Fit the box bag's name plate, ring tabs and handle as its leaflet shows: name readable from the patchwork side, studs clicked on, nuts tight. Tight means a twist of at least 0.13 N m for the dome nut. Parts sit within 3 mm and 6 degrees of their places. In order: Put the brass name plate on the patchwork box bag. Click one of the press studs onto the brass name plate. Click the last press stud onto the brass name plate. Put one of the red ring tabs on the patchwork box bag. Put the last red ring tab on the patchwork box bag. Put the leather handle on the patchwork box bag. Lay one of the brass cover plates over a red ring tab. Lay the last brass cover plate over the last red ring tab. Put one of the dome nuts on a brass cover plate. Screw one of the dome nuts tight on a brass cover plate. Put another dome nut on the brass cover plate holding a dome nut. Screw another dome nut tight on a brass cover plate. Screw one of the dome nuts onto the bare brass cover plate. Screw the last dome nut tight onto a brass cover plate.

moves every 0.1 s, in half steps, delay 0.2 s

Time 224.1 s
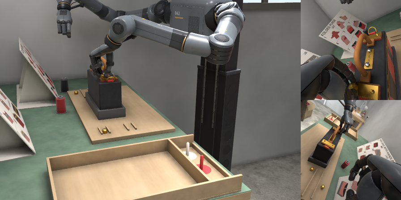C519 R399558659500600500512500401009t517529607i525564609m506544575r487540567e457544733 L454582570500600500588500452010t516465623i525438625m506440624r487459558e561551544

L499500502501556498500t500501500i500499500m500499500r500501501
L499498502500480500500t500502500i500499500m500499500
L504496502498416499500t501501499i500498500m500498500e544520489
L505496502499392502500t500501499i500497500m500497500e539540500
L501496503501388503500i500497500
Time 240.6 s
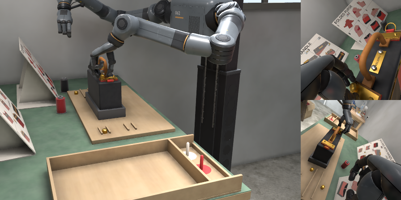C519 R399558659500600500512500401009t517529607i525564609m506544575r487540567e457544733 L454581570501600500600499491024t517473623i525433624m506433625r487459567e562552544

L499500502497398501500
L499498502497442501500
hold
L503500499498498499500
hold
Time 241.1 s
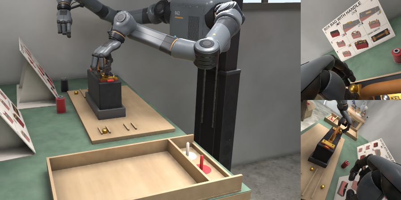C519 R398558659500600500512500401009t517529607i525564609m506544575r487540567e457544734 L453582571500600501569500572023t517473623i525433624m506433625r487459567e551557551

L500500500
Lm500501499
L499506502t501495499i500502500m500504499r500500499
L500508500t500497500r500501500
L500506500t500496500i500504500m500505500
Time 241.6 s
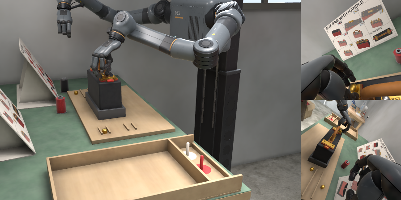C519 R399558659500600500512500401009t517529607i525564609m506544575r487540567e457544734 L453582571500600500569500573023t517473623i525433624m506433625r487459567e550557551

Li500504500m500504500
Lt500497500i500504500m500504500
Lt500497500i500502500m500499500
Lt500496500i500499500m500499500r500499500
Lt501493498i500504499m500504498r500499499
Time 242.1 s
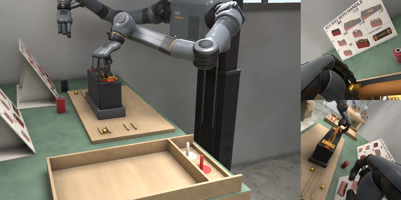C519 R399558659500600500512500401009t517529607i525564609m506544575r487540567e457544734 L453582571500600500569500573014t517469623i525437625m506438625r487460567e550557551

Lt502482494i499510497m500511496r500500497
Lt504472488i499516494m500516493r500500497
Lt504471487i499516494m500516493r500500497
Li499516494r500500497
Lr500500497
L501500498500504500500r500500497
L501500498500522500500r500500497
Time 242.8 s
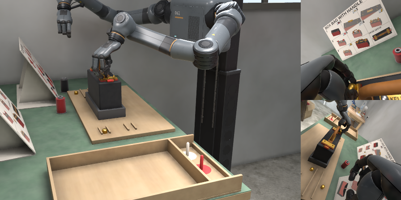C519 R399558659500600500512500401009t517529607i525564609m506544575r487540567e457544734 L453583571500600500569500572009t516466623i525439624m506440624r487460562e550558551

L501500498500538500500
L501500498500546500500r500499497
L498500499500546500500
L500500500500546500500
L499500502500546500500t499473488r500499499e525486483
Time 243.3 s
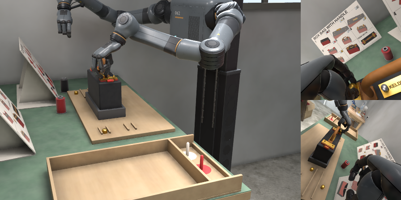C519 R399558659500600500512500401009t517529607i525564609m506544575r487540567e457544734 L453583571501600500587500550008t520465623i525439624m506441624r487459558e555557548

L499500502502546501500
L499500502502542501500t496473488i499517494m500512494r500499499
L498498504500532500500
L498498504500522500500t494474488i499518493m500510494
L498498504500516500500
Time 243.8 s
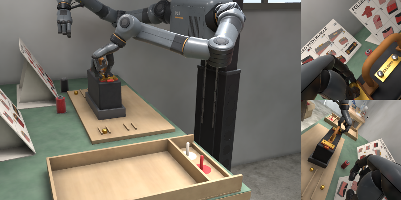C519 R399558659500600500512500401009t517529607i525564609m506544575r487540567e457544733 L454583570500600500599500512007t523464622i525437625m506444624r486458557e561554545

L499500502500496500500
hold
Lt493474488i498519492
hold
hold
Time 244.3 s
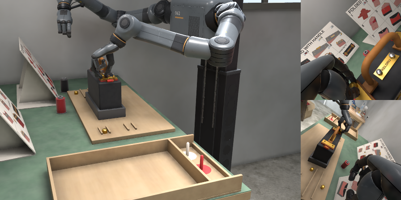C519 R399558659500600500512500401009t517529607i525564609m506544575r487540567e457544733 L454583570500600500600500508008t522464622i525437625m506444623r486458556e562553544

L500500500
Lt492474488m500510495
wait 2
Lt508478491i498521492
Lt513481492i499517494m500509495
L505500504m500511495
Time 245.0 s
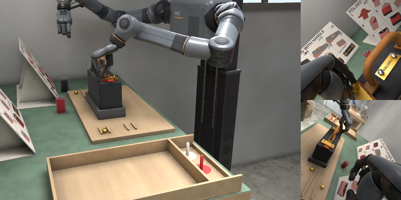C519 R398559659500600500511500401009t517529607i525564609m506544575r487540567e457544734 L453583569500600500600500508000t506455618i525441624m506446622r486458556e562553544

Lt511486493i499509497
Lt507489494i499507498m500511495r500500501
R503498499 Lt504502500i500499500m500503498r500501504
L507502503t501517504i501490502m500493501r500502508
R504498502 Lt500524505i501487502m500489502r500500507
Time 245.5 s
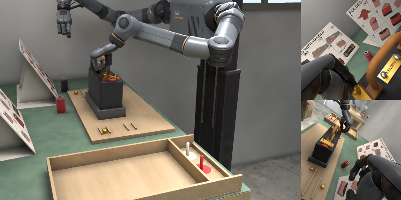C519 R398559659500600500511500401009t517529607i525564609m506544575r487540567e457544734 L453583569500600500600500508000t512450617i524448622m506443624r486458557e562553544

L506502505t501526506i501487502r500500506
Lt502528507i501493501m500495501r500501504
Lt504528507
Lt506528507m500501499r500501501
R501498503 L506494496498504499500t510519503i500496500m500497499
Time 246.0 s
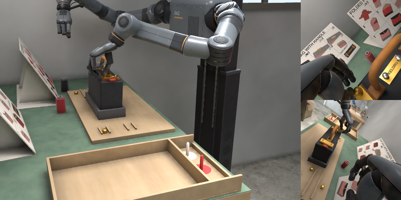C519 R398559659500600500512500401009t517529607i525564609m506544575r487540567e457544733 L453582569500600500600500508015t510465619i525434625m506432626r487459566e561553544

L504468476496514500500t505506501
L505466450492530503500t501495500
L512498424489550506500t497489499m500499499
L514518425489548506500
L507512459494526504500
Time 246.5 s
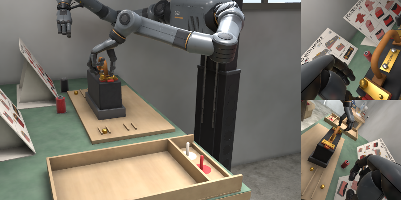C519 R398558659500600500512500401009t517529607i525564609m506544575r487540567e457544733 L454578562499600495599501490038t519484624i526430625m506429625r487460567e564550542

L500502489
Lt500499500
hold
hold
hold
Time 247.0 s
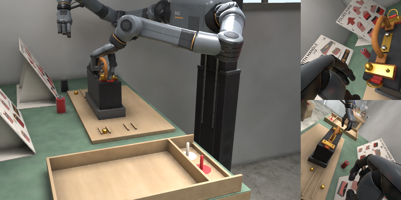C519 R398558659500600500512500401009t517529607i525564609m506544575r487540567e457544733 L456580554495600492596502473031t517477623i526430625m506430624r487460567e568548541

L503502499
hold
hold
hold
hold
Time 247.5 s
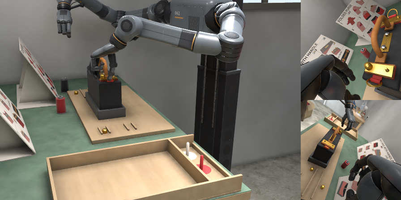C519 R399558659500600500512500401009t517529607i525564609m506544575r487540567e457544733 L456580554495600492596502473031t517477624i526430625m506430624r487460567e568549541

hold
Lt500503501i500496501m500503499
Lt500513502i502485503m500515489
Lt500525501i502475501m500523473
Lt501528499i503474499m500523457
Lt500524496i502479496m500511465
Lm500503479
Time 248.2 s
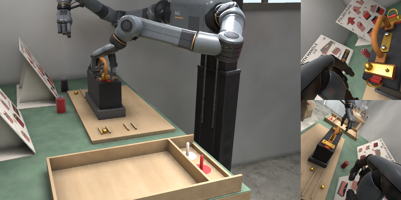C519 R399558659500600500512500401009t517529607i525564609m506544575r487540567e457544733 L456580554495600492596502473047t517494626i527411627m506449606r487460567e568549541

Lm500500492
hold
hold
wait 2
L504476482497508501500t500493502i500499500
L507462461496520505500t500486502i499505500
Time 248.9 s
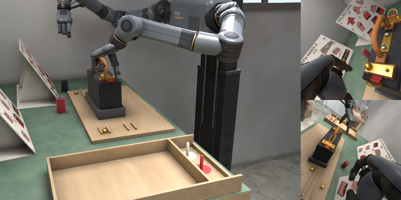C519 R399558659500600500512500401009t517529607i525564609m506544575r487540567e457544733 L456580554495600492596502473068t517513622i529399625m506456575r487460567e568549541

L510506443492538507500t500482502i499510500
L514568431490552508500t500486501i499511500
L512602431490562513500t500489500i499510500
L509610436491566516500t500488500i499510500
L510610443493560516500t500487500i499510500
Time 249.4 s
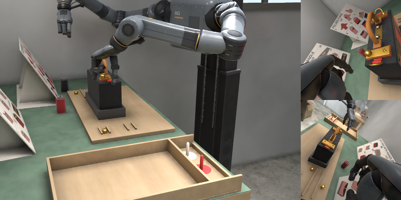C519 R399558659500600500512500401009t517529607i525564609m506544575r487540567e457544733 L458583543488599488586504448047t517496624i528408625m506456575r487460567e570548540

L511606452494552513500t500489500i499510500
L507592466496536509500t500492500i499511500
L504574477498520505500t500504500i500502500
L503542488t500494499i499510498m500500498r500500499
Lt500500499i500504500m500500499r500499500
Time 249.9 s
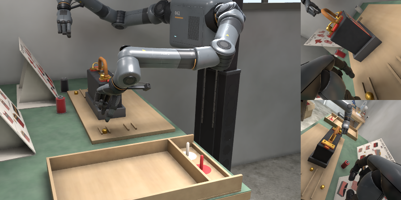C519 R399558659500600500512500401009t517529607i525564609m506544575r487540567e457544733 L460611529470595494549510413024t517480624i526423625m506456575r487460567e561557546

Lt500496500i499505500r500499500
Lt501494499i500505499
Lt502482496i499517495m500500498r500500497
Lt500499500i500502500m500500501r500501500
Li500495501
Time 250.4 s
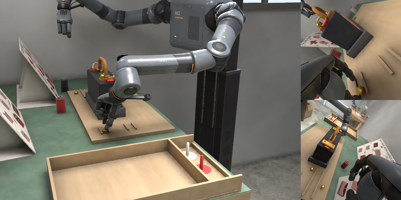C519 R399558659500600500512500401009t517529607i525564609m506544575r487540567e457544733 L460617527469595494546510412017t517477623i526431625m506456574r487459567e559558548

L498500499
hold
hold
hold
L500504500
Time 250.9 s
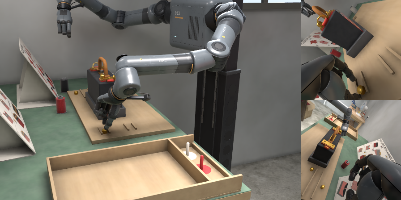C519 R399558659500600500512500401009t517529607i525564609m506544575r487540567e457544733 L460617527470595494546509412016t517476623i526431625m506456575r487460566e558558548

L501510498498500499500
L500514500
L500516500
L503514499
L500510500
L498508499
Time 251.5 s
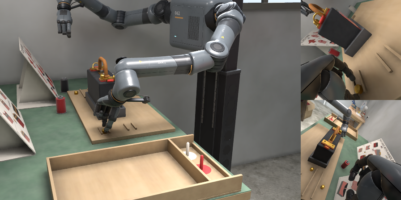C519 R399558659500600500512500401009t517529607i525564609m506544575r487540567e457544733 L459620527470595494546509412016t517476623i526431625m506456575r487460566e558559549

L496510500t500497500i500501500
Lt500495500i500503500
hold
Lt500495500i499503500
Lt501495500i500504500
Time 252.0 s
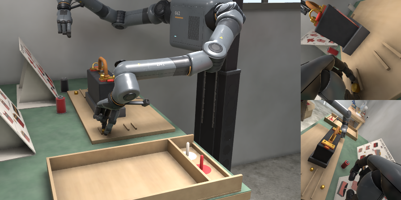C519 R399558659500600500512500401009t517529607i525564609m506544575r487540567e457544733 L459622527470595493546508412015t517476624i525432625m506456575r487460566e556560549

hold
Lt501494500i500504501
Lt501493499i500504500
Li499505500
Lt501497499i500502499
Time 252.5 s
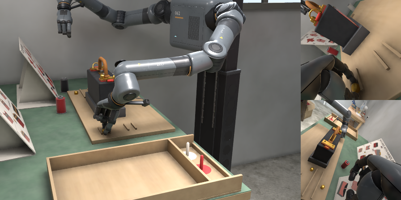C519 R399558659500600500512500401009t517529607i525564609m506544575r487540567e457544733 L459622527470595493546508412008t516472624i525437625m506456575r487460566e556560549

Lt501494498i500506498m500500499r500500499
Lt501493498m500500497r500500497
hold
Lm500500497r500500497
Lm500500497r500500497
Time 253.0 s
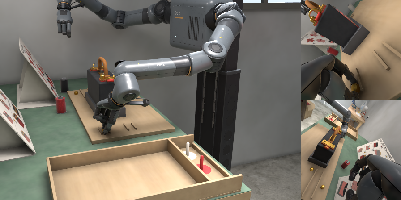C519 R399558659500600500512500401009t517529607i525564609m506544575r487540567e457544733 L459622527470595493546508412006t516470623i525439625m506456574r487460565e556560549

Lm500500497
hold
L499502502m500500497r500499498
L493500516
L488500532
L486500540
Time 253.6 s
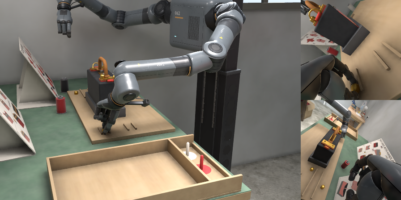C519 R399558659500600500512500401009t517529607i525564609m506544575r487540567e457544733 L459622527470595493546508412006t516470623i525439625m506456568r487460560e556560549

L483502547502500501500r500499500e506506501
L481502553e504504502
R497502507 L478500558
L480500554504504502500
R498502505 L498498504500500500500 B500500500
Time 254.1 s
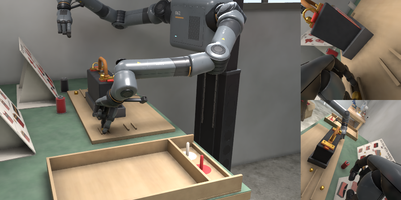C519 R399558658500600500512500401009t517529607i525564609m506544575r487540567e457544733 L457622534470595491548507412025t511492625i524444623m506456567r487458560e559561549

hold
hold
hold
hold
hold
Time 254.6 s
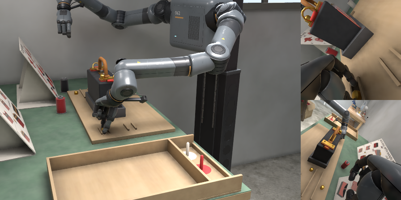C519 R399558658500600500512500401009t517529607i525564609m506544575r487540567e457544733 L457622533471595490549506413022t512488625i524444623m506456567r487458560e559561549

hold
hold
hold
hold
hold
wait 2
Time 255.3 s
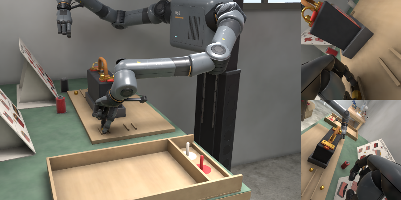C519 R399558658500600500512500401009t517529607i525564609m506544575r487540567e457544733 L457622533471595490549506413021t512488625i524444623m506456567r487458560e559561549

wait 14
L498498504504504502500
L503496493506506501500
R498500504 L506498487506506501500
L506500487505502502500
L507500494504488502500
L505500502502474501500
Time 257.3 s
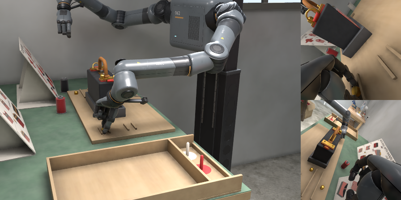C519 R399558658500600500512500401009t517529607i525564609m506544575r487540567e457544733 L458622531470595493546508412012t514479625i524444623m506456567r487458560e558560549

L505498504502480501500
R503500499 L504498502t502493499i500504499
L503500499t502495499i500504499
Lm500500501
Lt501496499i500504499r500500501
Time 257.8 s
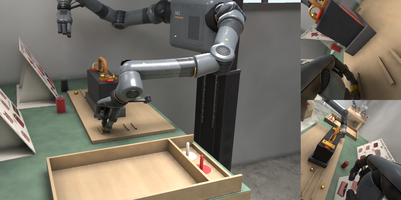C519 R399558659500600500512500401009t517529607i525564609m506544575r487540567e457544733 L459621530471595491557510418005t515470623i525440625m506456567r487458560e563562548

R500498500 L500500500
L499500502r500501501
L497500507498498499500
R501500503 L492500518496498498500
R501500503 L488502527
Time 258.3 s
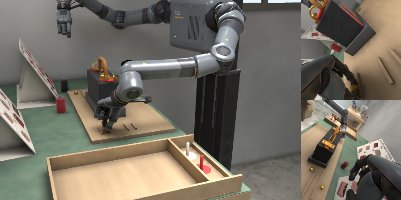C519 R399558658500600500512500401009t517529607i525564609m506544575r487540567e457544733 L459622530470595491557510418005t515470623i525440625m506456568r487458561e564562548

L486502535
L485500537
L485500537e498498499
L486500535
L489500530
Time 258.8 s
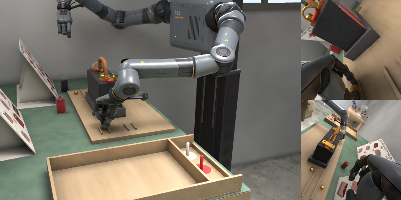C519 R399558659500600500512500401009t517529607i525564609m506544575r487540567e457544733 L456622537471595489558508419006t515470623i525440625m506456568r487459561e564563549

L494502519
hold
hold
hold
Lt501498500i500502500
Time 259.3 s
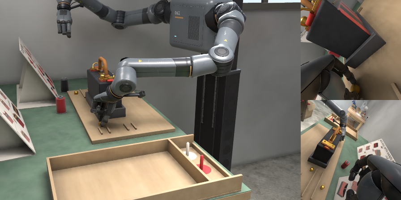C519 R399558659500600500512500401009t517529607i525564609m506544575r487540567e457544733 L454622544471595489558508419006t515470623i525440625m506456568r487459561e563563549

Lt500501500i500501500
Li500499500
L500500500t500501500i500498500
Lt500502500i500497500
Lt500503500i500497500
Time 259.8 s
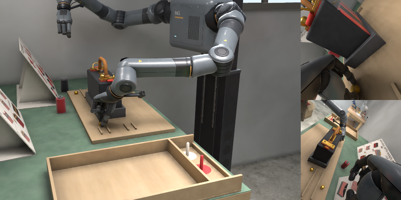C519 R399558659500600500512500401009t517529607i525564609m506544575r487540567e457544733 L454622544471595489558508419007t515472624i525440625m506456568r487459561e563563549

Lt501505500i501493500m500500503r500500502
Lt502504500m500500505r500501504
Lt502501500m500500505r500501504
Lm500500504r500500503
L500490500502488496500r500500502
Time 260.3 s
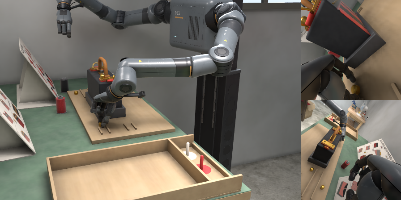C519 R399558659500600500512500401009t517529607i525564609m506544575r487540567e457544733 L454622544471595489558508419015t515476624i525433625m506456571r487459563e563563549

L498474499505464489500
L497466501509448484500t500498500i500501500m500500501r500500501
L497468501512440483500
L496472498514434484500
L496474498517432488500
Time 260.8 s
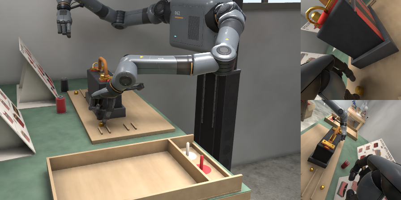C519 R399558659500600500512500401009t517529607i525564609m506544575r487540567e457544733 L454617544481597487575506435015t517476624i525432625m506456575r487460566e566562547

L498480499514448493500
L500490500506476496500
hold
hold
hold
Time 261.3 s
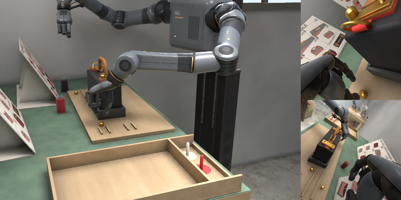C519 R399558659500600500512500401009t517529607i525564609m506544575r487540567e457544733 L454612544496600493597502478013t517474624i525432625m506456575r487460566e567561546

hold
hold
L502500501
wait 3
Lt500501500i500498500
Lt500509502i501491502m500499510
Lt500521502i502475502m500487533
Lt500533499i503473500m500458546
Lt501527497i502475497m500445538
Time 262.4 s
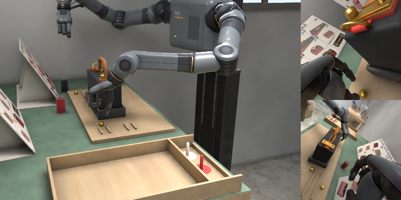C519 R399558659500600500512500401009t517529607i525564609m506544575r487540567e457544733 L454612544496600493597502478016t516476624i526430625m506456577r487460566e567561546

Lt501517497i502483496m500455518
Lt500510498m500477503
Lm500487500
Li500499500
hold
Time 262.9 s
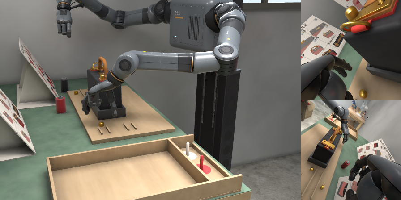C519 R399558659500600500512500401009t517529607i525564609m506544575r487540567e457544733 L454612544496600493597502478095t517510623i529395624m506401625r487460566e567561546

Lm500498499
hold
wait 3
L500498500t500497501m500501500
L500488500503496499500t500487502i499506501m500507500
L501482498504488500500t500482502i499511501m500512500
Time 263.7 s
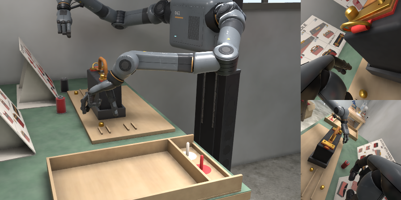C519 R399558659500600500512500401009t517529607i525564609m506544575r487540567e457544733 L454612544496600493597502478096t517513622i529394624m506393624r487460566e567561546

L502514496508472497500i499511501m500513500
L501548498513460495500t500489500i499512500m500513500
L500542500509470495500t500489500i499511500m500512500
Lt500486500i499511500m500512501
Lt500486500i499511500m500512500
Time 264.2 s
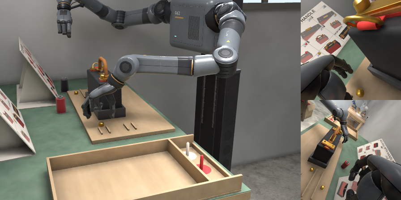C519 R399558659500600500512500401009t517529607i525564609m506544575r487540567e457544733 L454616543500600500600500500067t517493624i528409625m506409624r487460566e568564548

Lt500490500i499511500m500512500
Lt500492500i499512500m500512500
Lt500498500i499508500m500505500
Lt500497500i499506500m500505500
Lt500499499i500502499m500502499
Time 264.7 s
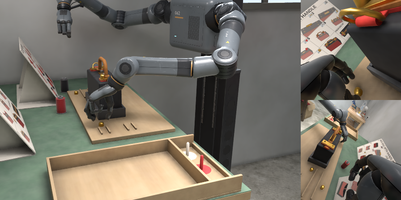C519 R399558659500600500512500401009t517529607i525564609m506544575r487540567e457544733 L454616543500600500600500502033t517477624i526427625m506428625r487460566e567565549

L503502499t500499500i500502500m500501500
L504504500501500503500t500499500i500502500m500501500
L504508500t500495499i500504500m500502500r500500499
L503510499t500499500i500501500m500501500r500500501
L500512500500502500500m500501500
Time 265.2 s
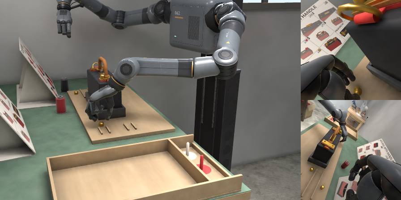C519 R399558659500600500512500401009t517529607i525564609m506544575r487540567e457544733 L455617544499600500600501502028t517475624i525432625m506430625r487460566e568566549

L499512502r500500501
L500510500
L502510501
L502510501
L500508500
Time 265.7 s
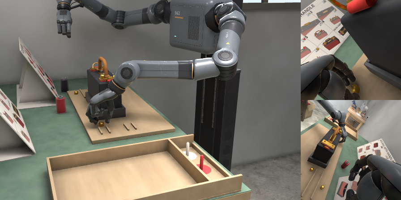C519 R399558659500600500512500401009t517529607i525564609m506544575r487540567e457544733 L455620543499600500600501501026t517474624i525432625m506432624r487460567e568567549

L500506500
L500506500
L500506500
L500506500
L500506500
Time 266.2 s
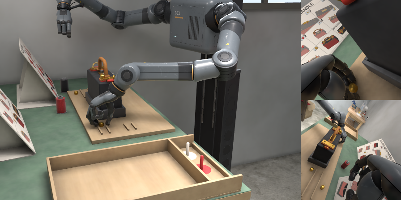C519 R399558659500600500512500401009t517529607i525564609m506544575r487540567e457544733 L455622543499600501600501501026t517474624i525432625m506432624r487460567e568568550

L500500500
hold
hold
hold
hold
